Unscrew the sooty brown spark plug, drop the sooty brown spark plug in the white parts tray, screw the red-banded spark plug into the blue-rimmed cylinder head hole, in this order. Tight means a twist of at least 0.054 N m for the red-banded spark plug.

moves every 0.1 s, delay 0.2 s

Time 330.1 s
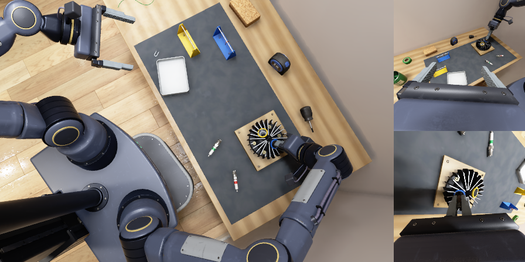C582 R564728273470591527420460546009e533642204 L460670330584554503497509400110e353627276

R498498500519443484500
R498498500519443484500
R498498500519442484500
R498498500519442484500
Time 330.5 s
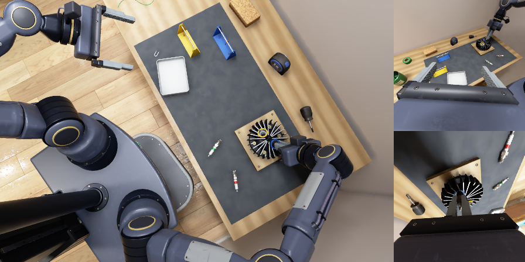C582 R564728273470591527410482461009e537647199 L460670330584554503497509400110e353627276

R498498500519442484500
R498498500519443484500
R498498500519442484500e509521490
R498498500519441484500
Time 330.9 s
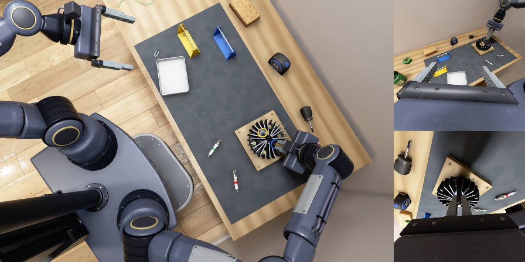C582 R564728273471592527467517407009e539652195 L460670330584554503497509400110e353627276

R498498500518446485514
R498498500512465491510
R498499500504486497500
hold
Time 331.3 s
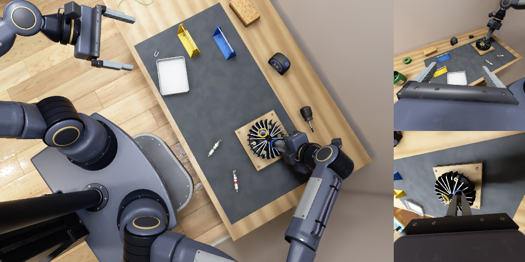C582 R564728273471592527549539422009e542660191 L460670330584554503497509400110e353627276

hold
R500500499500500501500
R500500500499504502500
R499499500492523507500
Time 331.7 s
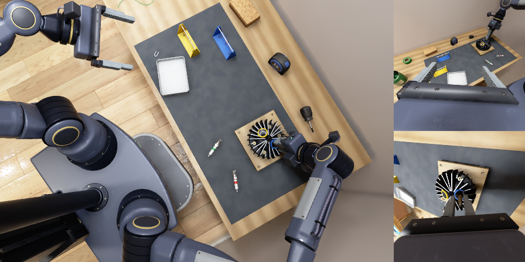C582 R564728273470592527559540430019e543661191 L459670330584554503498509400110e353627276

R498499500485543513500
R499499499482555516500
R499499499481557517500
R499499499480558517500
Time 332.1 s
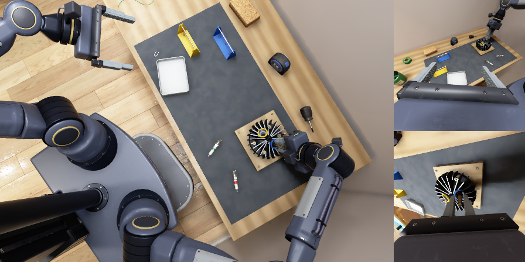C582 R564728273469591527531536412019e542658192 L460670330584554503498509400110e353627276

R499499500480558517500
R500499500480558517500
R499499499481557517500e494488509
R499498499481557517500
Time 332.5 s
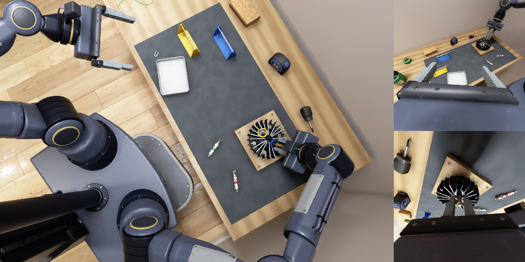C582 R564728273469591527449508414019e539651196 L460670330584554503498509400110e353627276

R499499499481557517500
R499499500480559517500
R499499500480557517500
R499499500481557517500
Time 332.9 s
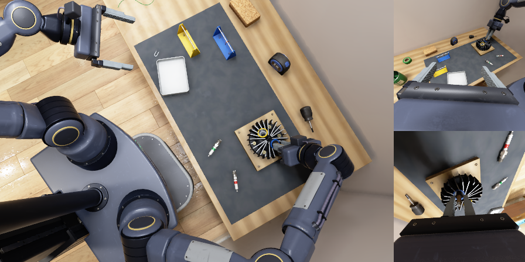C582 R564728273469591527405474482019e536646200 L460670330584554503498509400110e353627276

R499499499480558517500
R499499499480558517500
R499499500481557517500
R499499499481557517500e495494510
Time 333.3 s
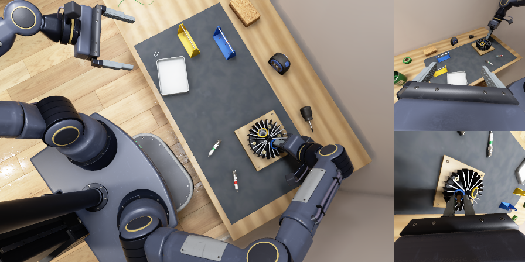C582 R564728273469591527433459563019e533641206 L460670330584554503498509400110e353627276

R499499499481558517500
R499499499481558517500
R499499500481557516500
R499499500480557517500
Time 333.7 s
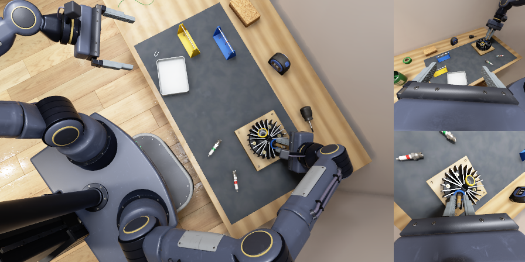C582 R564728273469591527512475596019e530638211 L459670330584554503498509400110e353627276

R499499500481557517500
R499499499481558517500
R499499499481558517500
R499499499481557517500
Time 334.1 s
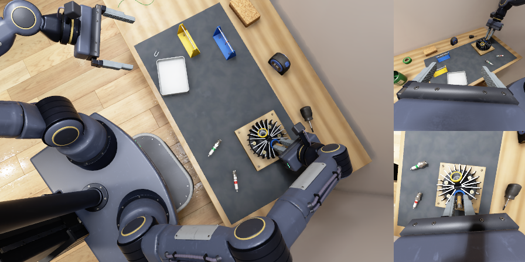C582 R564728273469591527581510558019e527636217 L459670330584554503498509400110e353627276

R500500500480557517500
R500499500480558517500
R499499500482553515481
R499499499489535510500e497499505
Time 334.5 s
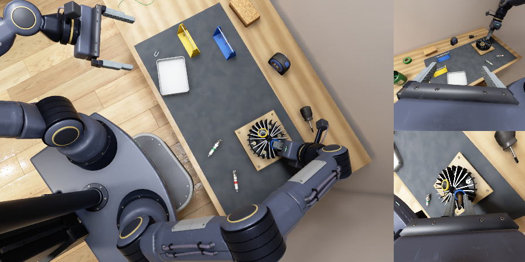C582 R564728273469591527589538475019e524634223 L459670330584554503498509400110e353627276

R499500499496513504500
hold
hold
hold
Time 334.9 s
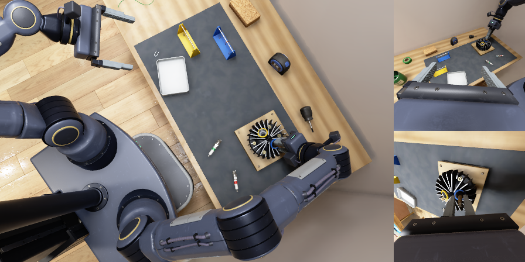C582 R564728273469591527558541429015e523634226 L459670330584554503497509400110e353627276

R498499500500500500500
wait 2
R498499500508477493500
R498499500515454486500
R498499500519443483500
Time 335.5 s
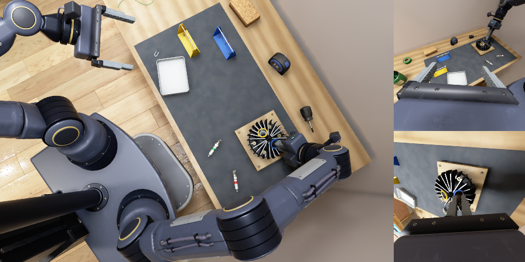C582 R564728273469591527558541429009e523634226 L460670330584554503497509400110e353627276

R498499500520441483500
R498499500520442484500
R498499500520441484500
R498499500520441483500
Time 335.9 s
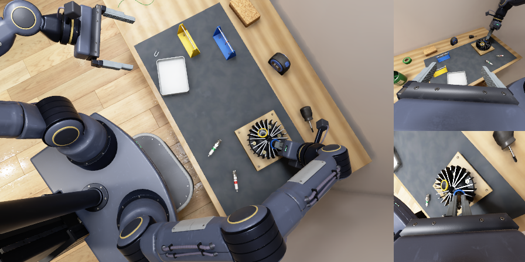C582 R564728273470592527595532495009e525634221 L459670330584554503497509400110e353627276

R498499500520442484500
R498499500519442484500
R498499500520441484500
R498499500519442484500
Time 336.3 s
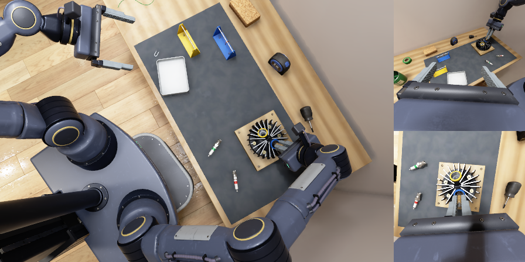C582 R564728273471592527570501572009e527636215 L459670330584554503497509400110e353627276

R498499500519442484500e510510485
R498499500519442484500
R498499500519442484500
R498499500519441484500
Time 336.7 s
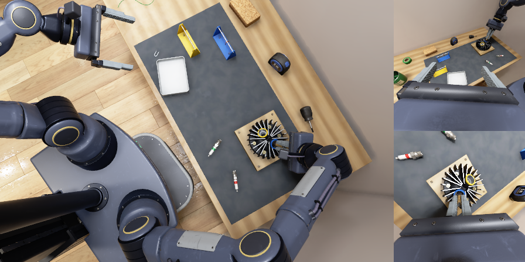C582 R564728273471592527491469595009e530638209 L459670330584554503497509400110e353627276

R498499500519441484500
R498499500518442484500
R498499500518442484500
R498499500519442484500
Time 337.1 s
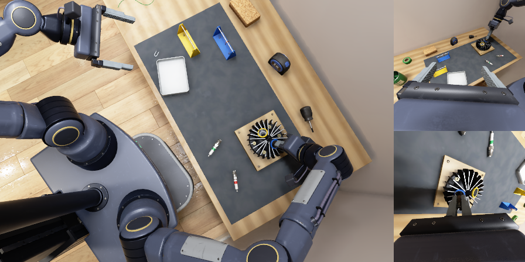C582 R564728273470591528420460545009e533642204 L460670330584554503497509400110e353627276

R498499500519441483500
R498499501519443484500e510516488
R498499501519441484500
R498499501519441483500
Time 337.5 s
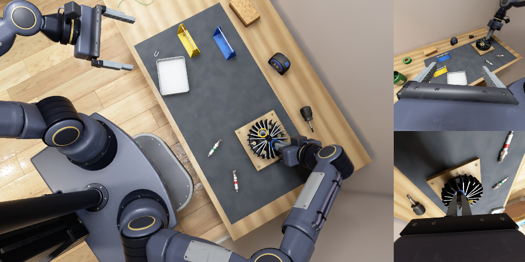C582 R564728273470592527409482462009e536647199 L460670330584554503497509400110e353627276

R498499500520441483500
R498499500519442484500
R498499500519443484500
R498499500519442484500
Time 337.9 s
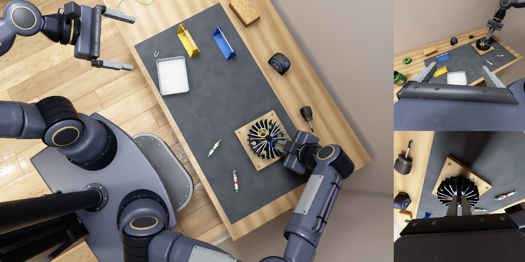C582 R565728273470592527468517407009e540653195 L460670330584554503497509400110e353627276

R498499500518445485514
R498499500511465491510e506516496
R498499500505485497500
hold
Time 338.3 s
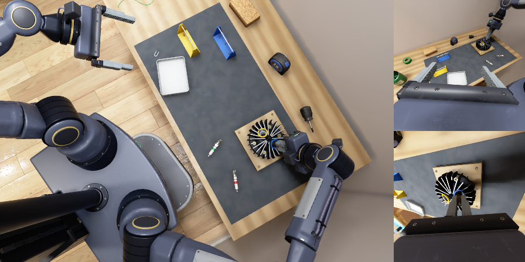C582 R565728273471592527548539421009e542659191 L460670330584554503497509400110e353627276

hold
hold
R499499500498503501500
R499499500493521506500
